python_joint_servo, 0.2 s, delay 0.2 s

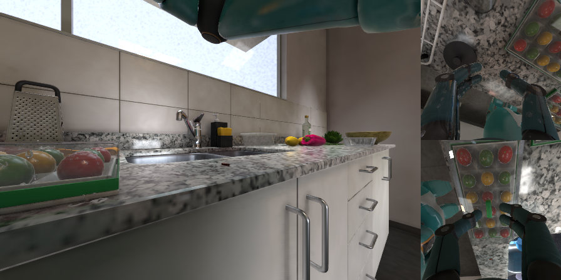R joints 142 34 -73 100 115 -93 101, 370 78 257, 0 1 -100, 100 -4 0, 30, tips 0 -24 145, 12 23 146, -12 23 147. L joints 138 113 -87 105 -71 107 -38, 409 454 270, 0 0 -100, 48 -88 0, 31, tips 0 24 146, 12 -23 147, -12 -23 146. Torso joints 349. Base. Head -34 0. Camera 165 -51 213, 83 -56 0, -56 -83 0
right.servo_j([2.475, 0.596, -1.273, 1.742, 2.006, -1.619, 1.763])
right.gripper.move(0.030)
right.move_thumb(0.000, -0.024, 0.145)
right.move_index(0.012, 0.023, 0.146)
right.move_middle(-0.012, 0.023, 0.147)
left.servo_j([2.407, 1.967, -1.519, 1.835, -1.238, 1.861, -0.659])
left.gripper.move(0.031)
left.move_thumb(0.000, 0.024, 0.146)
left.move_index(0.012, -0.023, 0.147)
left.move_middle(-0.012, -0.023, 0.146)
torso.move(0.349)
base.move(0.000, 0.000, 0.000)
head.move(-0.599, 0.001)

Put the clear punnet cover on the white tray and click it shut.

right.servo_j([2.566, 0.600, -1.226, 1.626, 2.094, -1.719, 1.711])
right.move_middle(-0.012, 0.022, 0.146)
left.gripper.move(0.030)
left.move_thumb(0.000, 0.023, 0.146)
head.move(-0.598, 0.001)
